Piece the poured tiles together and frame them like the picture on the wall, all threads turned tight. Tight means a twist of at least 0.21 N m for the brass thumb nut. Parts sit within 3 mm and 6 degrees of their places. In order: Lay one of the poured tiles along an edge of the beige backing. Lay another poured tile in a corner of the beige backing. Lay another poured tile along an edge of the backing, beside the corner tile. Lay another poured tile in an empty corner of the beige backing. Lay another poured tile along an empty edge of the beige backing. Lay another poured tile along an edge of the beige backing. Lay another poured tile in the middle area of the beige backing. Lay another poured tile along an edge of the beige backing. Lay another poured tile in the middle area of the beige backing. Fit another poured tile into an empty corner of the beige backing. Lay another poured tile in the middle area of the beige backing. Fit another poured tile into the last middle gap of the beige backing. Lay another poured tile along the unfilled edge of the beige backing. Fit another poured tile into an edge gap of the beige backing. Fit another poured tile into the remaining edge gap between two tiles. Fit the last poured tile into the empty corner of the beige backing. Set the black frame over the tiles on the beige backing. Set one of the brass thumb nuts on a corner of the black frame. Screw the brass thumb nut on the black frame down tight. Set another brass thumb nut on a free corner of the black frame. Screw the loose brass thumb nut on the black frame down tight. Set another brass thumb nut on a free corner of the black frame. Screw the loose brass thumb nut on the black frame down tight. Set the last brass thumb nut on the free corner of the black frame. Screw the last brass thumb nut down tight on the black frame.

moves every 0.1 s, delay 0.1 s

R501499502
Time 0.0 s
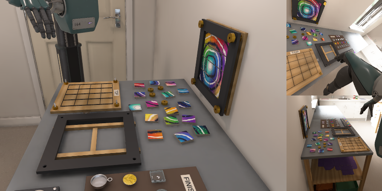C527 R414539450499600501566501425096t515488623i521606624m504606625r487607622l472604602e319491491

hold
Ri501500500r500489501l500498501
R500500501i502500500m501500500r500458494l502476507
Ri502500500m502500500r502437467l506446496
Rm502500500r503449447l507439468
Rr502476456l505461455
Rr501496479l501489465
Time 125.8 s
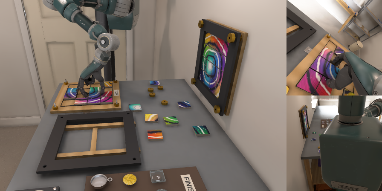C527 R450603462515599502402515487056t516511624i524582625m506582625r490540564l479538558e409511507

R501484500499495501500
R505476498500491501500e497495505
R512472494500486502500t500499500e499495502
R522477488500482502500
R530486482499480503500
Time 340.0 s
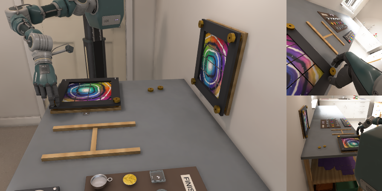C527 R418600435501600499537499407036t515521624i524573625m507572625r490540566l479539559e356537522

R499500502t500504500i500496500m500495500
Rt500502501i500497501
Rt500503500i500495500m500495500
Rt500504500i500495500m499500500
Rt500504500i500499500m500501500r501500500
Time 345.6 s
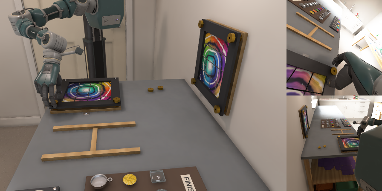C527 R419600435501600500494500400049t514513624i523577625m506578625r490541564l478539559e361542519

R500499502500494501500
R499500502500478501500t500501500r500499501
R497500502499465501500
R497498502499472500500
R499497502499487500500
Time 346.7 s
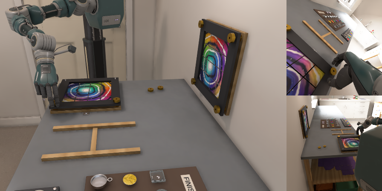C527 R419600436500600499531499405047t515516624i523578625m507578625r490540566l478539560e357538522

Ri500495500m500495500
Rt500504500i500495500m500495500
Rt500503500i500495500m500495500
Rt500503500i500495500m500495500
Rt500503500i500495500m500495500
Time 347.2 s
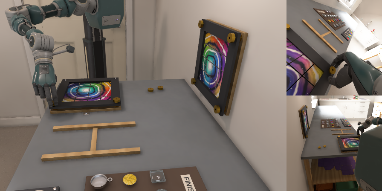C527 R417600436500600500530500405033t515521624i523570625m506570625r490540566l478539560e357537522

Rt500504500i500500499m500495500
Rt500504500i500501500m499500500
Rt500504500i500501500m500501500
Rt500504500
Rt500504500
Rt499504500
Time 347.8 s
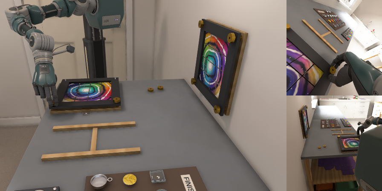C527 R417600436500600500531500405027t516527624i524570626m506569626r490540566l478539560e357537522

Rt499504500
hold
Rt500503499i500497499m500496499
Rt502515495i499490498m499490497r500501498l501500498
Rt503526489i498485496m499485494r500500497
Rt504529487i498484495m499484493r500500497l501500497
Rt504530487r500500497
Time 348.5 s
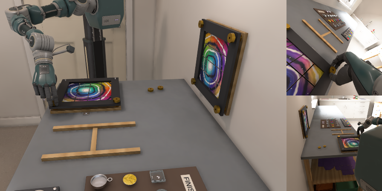C527 R417600436500600501531500405019t515533624i524567625m506567625r490540564l479539558e357537522

Rt504529488r500500497l501500497
Rr500500497
Rr500500497l500500498
Rt504529487r500501497l500500498
hold
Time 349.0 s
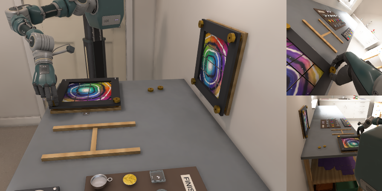C527 R417600436500600501531500405019t515533624i524567625m505566625r490540559l479539555e357537522

Rr500501498l500501498
hold
R500499501500503500500
R500499501500507500500r500501499l500501499
R500499502500511500500
R500499502499512500500
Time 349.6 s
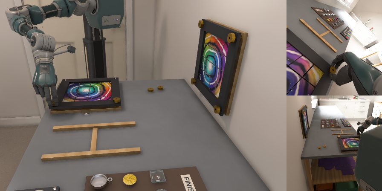C527 R417600436500600501525501403019t514533624i524567625m505567625r490542557l478541552e357538522

R500499501500513500500i497485496r499501499l500501499
R499499501500513500500
R499499501500513500500
R500499502500513500500t508529487i497484495r500501500
R501499502500513500500t508525489i497485495m500487495
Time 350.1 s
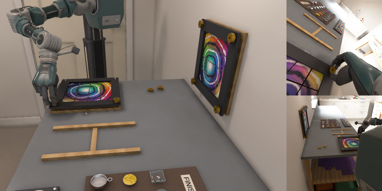C527 R417600436501600500504500400018t512534623i524567625m505566625r490543556l478542551e358539521

R501499501500513501500t509528487i497483494m500486494
R500499501500513501500t510528488
R500500502500513500500t511528488
R500500502500511500500
R500500502500508500500
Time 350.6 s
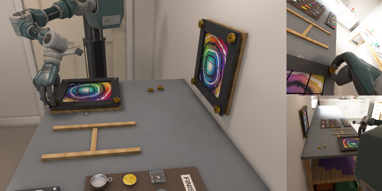C527 R418600436500600500482500402017t510534623i525567625m506565625r490543556l478542551e361543519

R500500502500505500500t513528488
R500500502500505500500
R501500502500505500500t515528488
R501500501500505500500
R501500501500504500500i496481494m500487495
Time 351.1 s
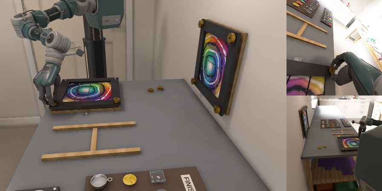C527 R417600436500600500473500404016t510535623i525568625m505565624r490543556l478542551e363544518

R502500501500504500500m500491497
R504500501500504500500t513528487m500495498
R504502501500504500500t505524490i497482495m500494498
R504503501500504499500t505524489i498482495m500493498
R504503501500504499500
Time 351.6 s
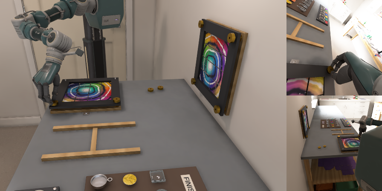C527 R416599436499600500466500406006t513540622i524566625m505556622r490543556l478542551e364545518

R504504501500503500500
Rt506525488i497485495m500492496
R505504501
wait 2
R501500500500500500500
hold
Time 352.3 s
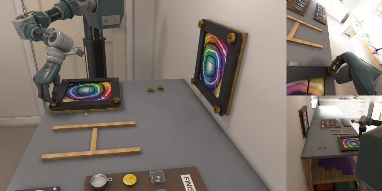C527 R416599436499600499462499407004t512540622i524563625m505555623r490543556l478542551e366546517

hold
hold
R500499501500500500500
hold
hold
hold
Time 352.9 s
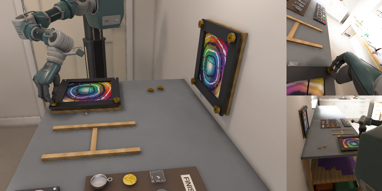C527 R416599436499600499462499408004t512540623i524562625m505555623r490543556l478542551e365546517

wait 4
Rt506526488
Rt505517493i499491497m500499498r500499502l501499501
Rt503496500i500504500m501512502r500496504l501499503
Rt502479502i501514501m501517503r500498508l501497506
Rt502474502i501516501m501521503r500499505l501498507
Rt502474501i500514500m501514501r500500503
Rt501489500i499505500r500500502l500500502
